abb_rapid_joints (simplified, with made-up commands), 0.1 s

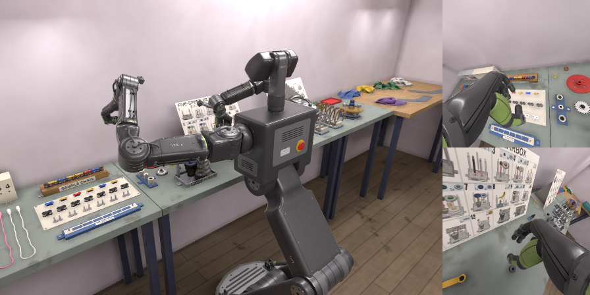R joints 107 19 -109 100 76 -101 141, 498 -111 144, 7 3 -100, 47 -88 1, 33, tips 15 22 124, 24 71 126, 6 71 125, -10 40 66, -22 39 60. L joints 100 79 -66 104 75 -93 55, 459 439 321, 10 -16 -98, -86 -51 0, 20, tips 17 -22 106, 17 -71 108, 6 -44 74, -10 -40 66, -22 -39 60. Torso joints 392. Base. Camera -723 855 769, 71 -57 -42, -62 -78 -1
T_ROB_R: MoveAbsJ [106.5,18.9,-108.9,100.0,76.4,-101.1,141.4], v10, fine, tool0;
T_ROB_R: g_MoveTo 33.4;
T_ROB_R: Set_thumb [15.0,22.5,124.5];
T_ROB_R: Set_index [23.8,70.9,125.5];
T_ROB_R: Set_middle [5.9,70.8,125.4];
T_ROB_R: Set_ring [-10.3,40.1,66.0];
T_ROB_R: Set_little [-21.8,38.6,59.5];
T_ROB_L: MoveAbsJ [99.8,79.0,-65.7,104.0,74.7,-92.9,54.5], v10, fine, tool0;
T_ROB_L: g_MoveTo 20.3;
T_ROB_L: Set_thumb [16.6,-22.2,106.3];
T_ROB_L: Set_index [16.8,-71.3,107.9];
T_ROB_L: Set_middle [6.2,-43.6,73.9];
T_ROB_L: Set_ring [-9.9,-39.8,65.8];
T_ROB_L: Set_little [-21.5,-38.8,59.5];
Set_torso [391.9];
Set_base [0.0,0.0,0.0];

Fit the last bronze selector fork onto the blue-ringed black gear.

T_ROB_R: MoveAbsJ [102.0,9.5,-108.8,89.4,78.7,-102.5,145.5], v500, fine, tool0;
T_ROB_R: g_MoveTo 33.0;
T_ROB_R: Set_thumb [15.1,22.3,124.5];
T_ROB_R: Set_index [23.8,70.6,125.0];
T_ROB_R: Set_middle [5.9,71.0,125.5];
T_ROB_R: Set_ring [-10.2,40.2,66.3];
T_ROB_R: Set_little [-21.5,38.6,59.5];
T_ROB_L: MoveAbsJ [99.9,78.9,-65.6,104.0,74.7,-93.0,54.6], v10, fine, tool0;
T_ROB_L: g_MoveTo 20.4;
T_ROB_L: Set_thumb [16.5,-22.2,106.3];
T_ROB_L: Set_index [16.7,-71.9,107.7];
T_ROB_L: Set_middle [6.2,-43.6,74.0];
T_ROB_L: Set_ring [-10.0,-40.0,65.1];
T_ROB_L: Set_little [-20.6,-39.0,59.8];
